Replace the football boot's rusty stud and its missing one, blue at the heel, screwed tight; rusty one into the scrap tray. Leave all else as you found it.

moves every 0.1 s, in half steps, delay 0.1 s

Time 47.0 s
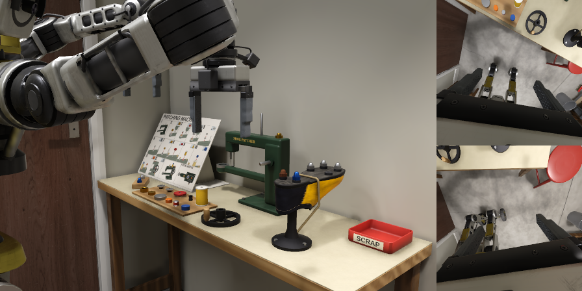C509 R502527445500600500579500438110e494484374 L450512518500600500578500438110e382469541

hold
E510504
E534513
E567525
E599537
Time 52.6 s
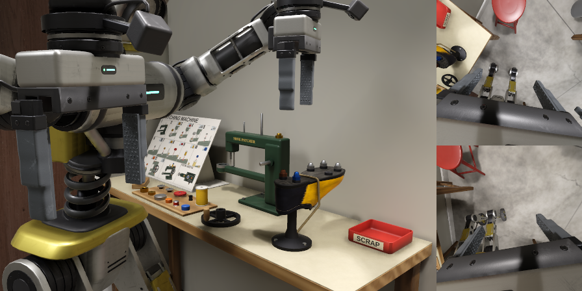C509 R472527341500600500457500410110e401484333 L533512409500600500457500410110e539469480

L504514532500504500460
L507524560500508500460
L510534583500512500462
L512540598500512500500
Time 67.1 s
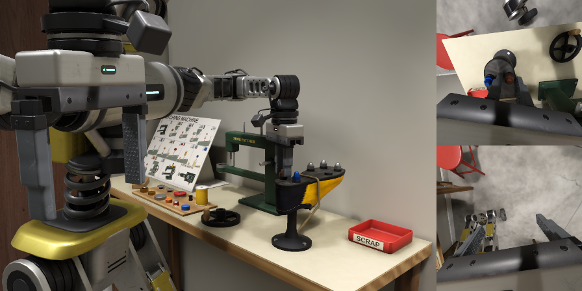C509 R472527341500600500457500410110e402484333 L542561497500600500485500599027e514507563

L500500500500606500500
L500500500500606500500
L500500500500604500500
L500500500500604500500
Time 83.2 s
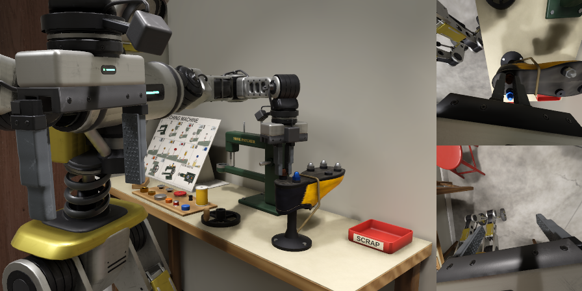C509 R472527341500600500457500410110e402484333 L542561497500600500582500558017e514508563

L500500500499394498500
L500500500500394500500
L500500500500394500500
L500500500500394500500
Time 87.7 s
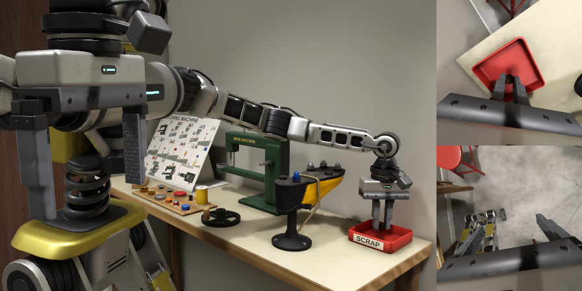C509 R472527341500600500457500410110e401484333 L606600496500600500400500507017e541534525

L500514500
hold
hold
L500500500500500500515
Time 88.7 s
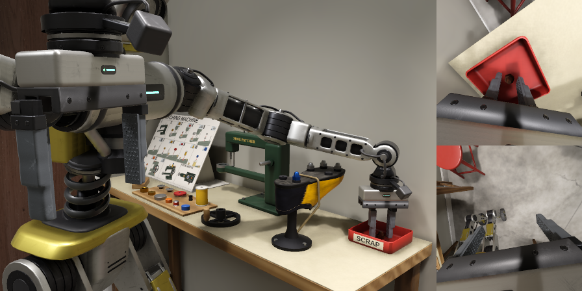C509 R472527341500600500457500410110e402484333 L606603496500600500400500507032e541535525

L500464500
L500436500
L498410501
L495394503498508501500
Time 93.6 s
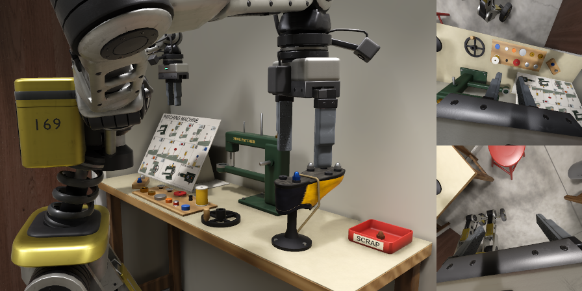C509 R530527385500600500523500403110e480484335 L465522576501600500438500578032e398493574

hold
L500484500e502488498
L497472504500498502500e501478496
L482482521500484502500e480464478
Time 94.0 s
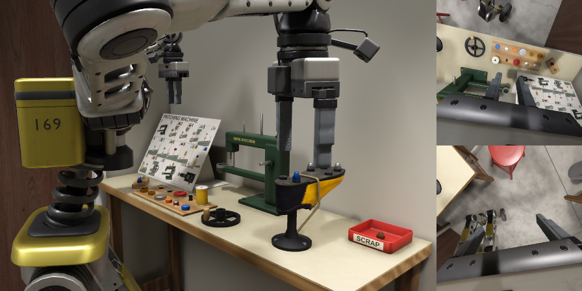C509 R530527386500600500523500403110e480484335 L465519576500600500437500578032e398491574

L468506543500470500500e455450455
L457538557500460498500e452460450
L451566564500454498500e461482460
L451580568500452500500
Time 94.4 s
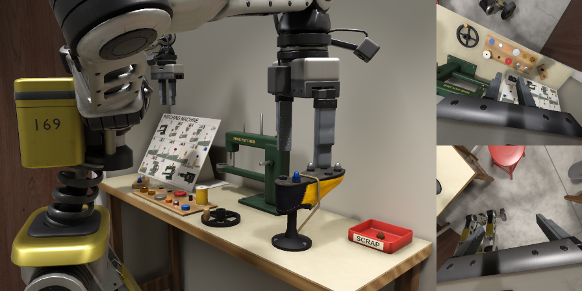C509 R530527385500600500523500403110e480484335 L456526588500600500417500556032e389483565

L449580568500452500500
L449578566502454500500
L451580566502454500500
L451580566502452500500
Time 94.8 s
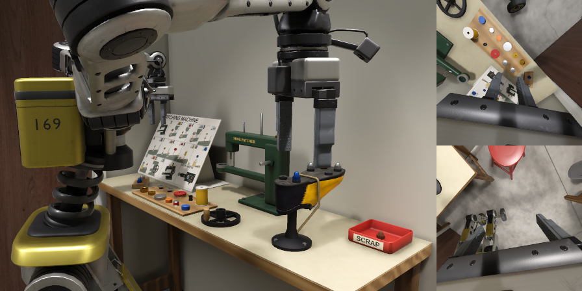C509 R530527386500600500523500403110e480484335 L445544603500600500403500523032e386483562

L451580566500452500500
L449578566500454500500e511520518
L451580566502454500500e512526521
L451580566502454500500
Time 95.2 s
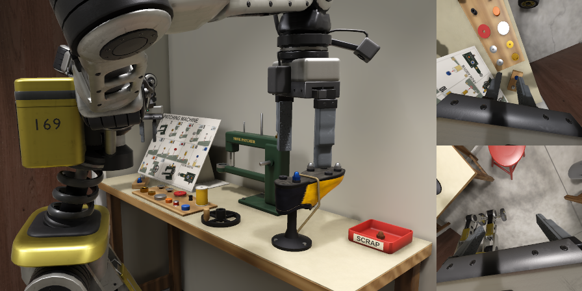C509 R530527386500600500523500403110e480484335 L433562618500600500401500487032e388487565

L453580565500454500500
L456580561500454500500
L462580552502460500500
L477574534502476500500
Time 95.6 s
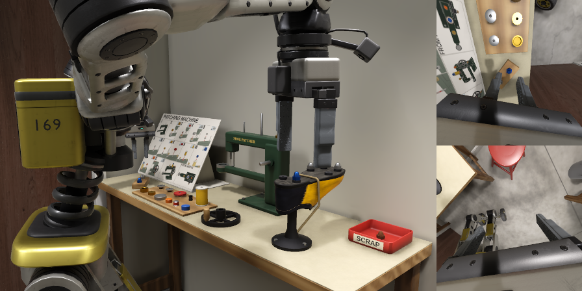C509 R530527386500600500523500403110e480484335 L423580631500600500411500454032e394494572

L493564515
L501544504
L502526500
L502512500
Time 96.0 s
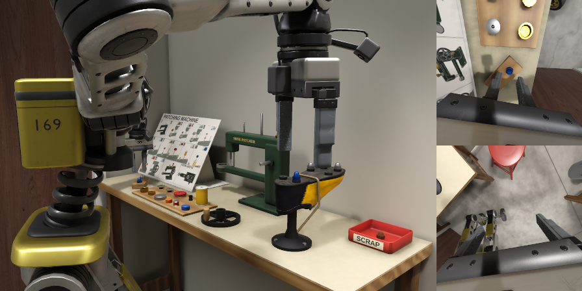C509 R530527386500600500523500403110e480484335 L422591633500600500413500451032e399498576

hold
L500500500
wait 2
L500506500500498500500
L500514500
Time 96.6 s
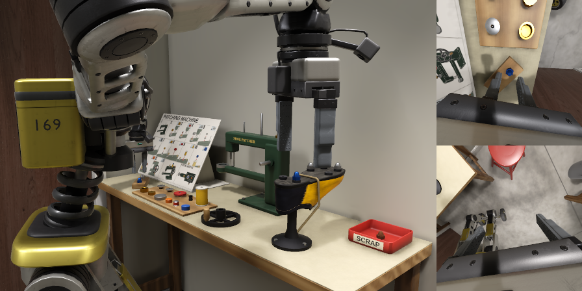C509 R530527386500600500523500403110e480484335 L422591633500600500413500451032e399499576

L500524500500496500500e505514505
L498528500500496500500
L500528500500498500500
L500526500
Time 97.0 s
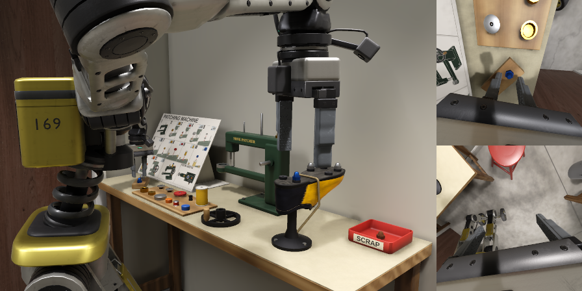C509 R530527386500600500523500403110e480484335 L422597633500600500414500449032e401501577

L500522500
L500516500
L500508500
L500502500
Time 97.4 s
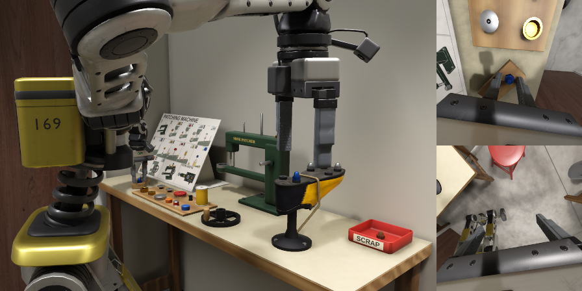C509 R530527386500600500523500403110e480484335 L422601633500600500414500449032e403503578

L500500500
L500500500500500500468
hold
hold
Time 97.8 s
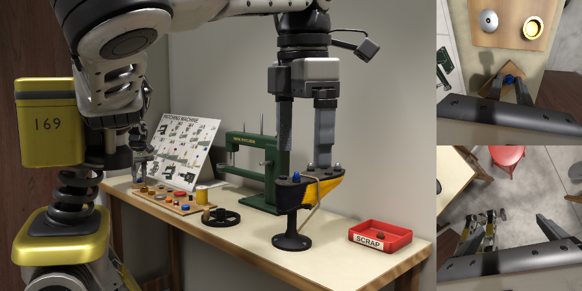C509 R530527386500600500523500403110e480484335 L422601633500600500414500449017e403503578

hold
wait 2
L500484500
L500464500
L501434496
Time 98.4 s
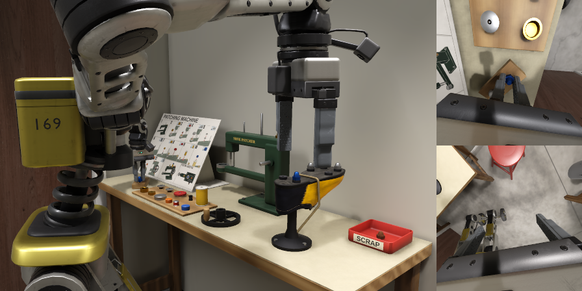C509 R530527386500600500523500403110e480484335 L422597633500600500414500449017e401501577

L510412488e462466475
L531414465500502500500e461464470
L552432440
L567454425498504500500
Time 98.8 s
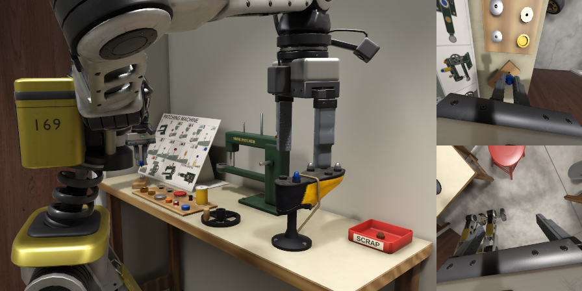C509 R530527386500600500523500403110e480484335 L428580625500600501414500450017e393492571

L572474418498506500500
L575482414498506500500e497484493
L577482413498504500500e500492498
L577480415500504500500e506496503
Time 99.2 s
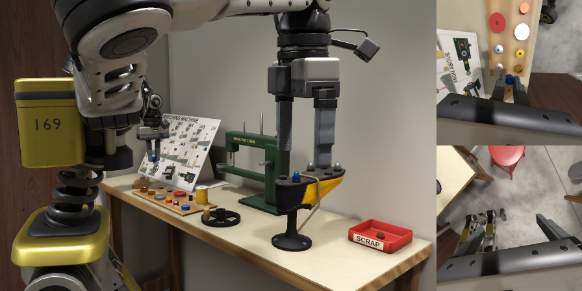C509 R530527386500600500523500403110e480484335 L445574607500600500412500453017e392488569

L575482414500506500500e511498508
L575482414498506500500e519506516
L575482414498504500500e525512521
L575482414498504500500e533524529
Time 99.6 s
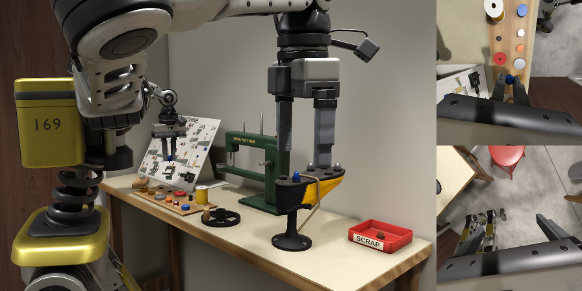C509 R530527386500600500523500403110e480484335 L462570588500600500410500457017e396489572

L575480414498504500500
L577480415500504500500
L575482414500506500500
L575482416
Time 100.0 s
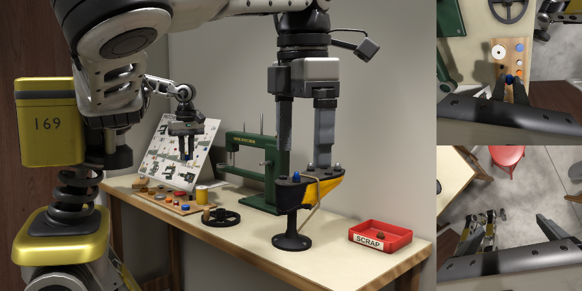C509 R530527386500600500523500403110e480484335 L479566568499600501408500461017e409497581

L575482416498504500500
L577480415498506500500
L577480415500506500500
L575482414500504500500
